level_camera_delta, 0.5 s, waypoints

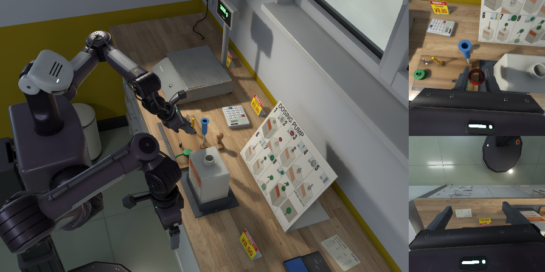R -73 960 637, 0 100 0, -41 0 91, 110. L -25 1116 1186, 60 77 23, 34 2 -94, 33. Base. Camera 2248, 2 70 71, 100 -3 0

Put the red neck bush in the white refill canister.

R500500500500500500500 L539475393497535506490 B500500500
